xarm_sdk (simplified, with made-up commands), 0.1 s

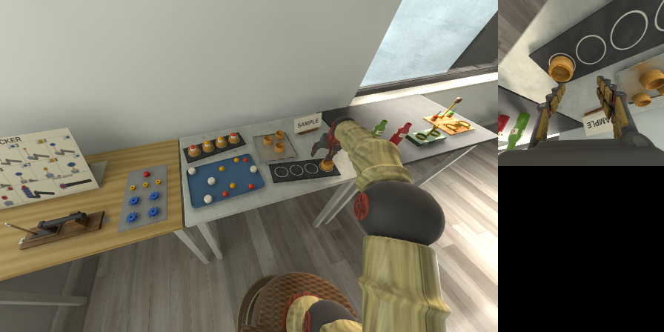R 714 -95 94, 42 -7 -90, 17 98 1, 70. Base. Camera 52 200 731, 64 8 -77, 13 -99 0
arm.set_servo_cartesian([714.2, -95.0, 93.7, 179.5, 25.3, 169.9])
arm.set_gripper_position(448)
base.move(0.0, 0.0, 0.0)

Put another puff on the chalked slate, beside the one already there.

arm.set_servo_cartesian([733.7, -46.6, 95.7, 179.6, 25.2, 174.4])
base.move(-0.1, 0.0, 0.0)
